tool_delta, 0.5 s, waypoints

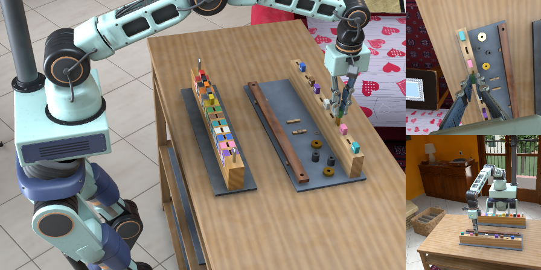R 346 1032 1368, 1 100 0, -97 1 -23, 11. Base. Camera 1169, -1 63 77, 100 1 0

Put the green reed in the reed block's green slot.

R484532443500500500496
